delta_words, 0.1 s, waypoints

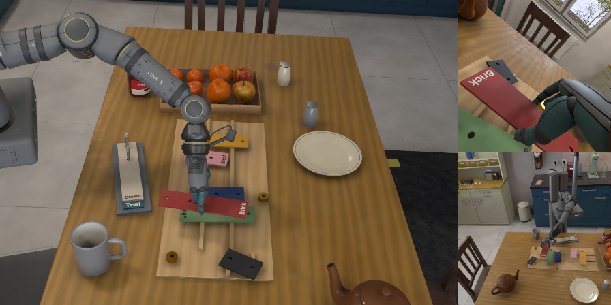R -9 932 928, 14 99 -2, -14 0 -99, 31, tips 12 9 105, 12 68 105, 5 38 53. Base. Camera 1027, 3 64 77, 100 -5 0

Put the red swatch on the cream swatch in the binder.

R left 80 away 80 cw 28 close 15t501524496i502478495m500500501 B500500500
